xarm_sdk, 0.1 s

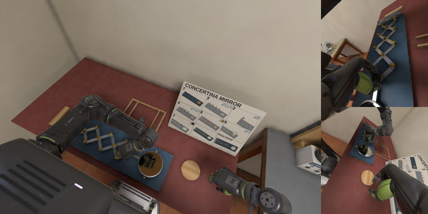R 290 -355 161, 0 0 -100, 33 94 0, 10, tips 15 29 125, 15 64 125, 7 43 74, -10 40 66, -21 39 59. L 279 58 48, 0 0 -100, 58 -82 0, 22, tips 17 -27 124, 24 -63 125, 6 -64 125, -10 -42 56, -22 -42 51. Base. Camera 123 -141 838, 52 18 -84, 41 -91 6
right.set_servo_cartesian([289.5, -355.5, 160.8, 179.8, -0.1, 160.5])
right.set_gripper_position(85)
right.move_thumb(15.0, 29.3, 124.5)
right.move_index(15.3, 64.5, 125.5)
right.move_middle(6.6, 43.3, 74.3)
right.move_ring(-9.9, 39.9, 65.7)
right.move_little(-21.4, 39.3, 59.5)
left.set_servo_cartesian([279.5, 58.5, 48.4, 179.8, 0.1, 35.4])
left.set_gripper_position(191)
left.move_thumb(16.6, -27.4, 124.2)
left.move_index(24.0, -63.4, 125.2)
left.move_middle(6.0, -64.5, 124.7)
left.move_ring(-10.3, -42.0, 55.9)
left.move_little(-21.9, -41.8, 51.0)
base.move(0.0, 0.0, 0.0)

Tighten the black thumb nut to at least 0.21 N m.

right.set_servo_cartesian([289.4, -355.6, 160.7, 179.8, -0.1, 160.5])
right.set_gripper_position(87)
right.move_thumb(15.0, 28.8, 124.3)
right.move_index(15.2, 64.9, 125.3)
right.move_middle(6.5, 43.9, 73.5)
right.move_ring(-9.9, 39.9, 65.8)
right.move_little(-20.8, 38.6, 58.9)
left.set_servo_cartesian([278.2, 58.5, 48.6, 180.1, -0.3, 11.4])
left.set_gripper_position(58)
left.move_thumb(14.5, -39.2, 121.2)
left.move_index(22.9, -56.7, 123.5)
left.move_middle(5.9, -61.2, 123.9)
left.move_ring(-10.5, -42.2, 55.6)
left.move_little(-21.5, -41.8, 50.9)
base.move(-0.1, -0.1, 0.0)
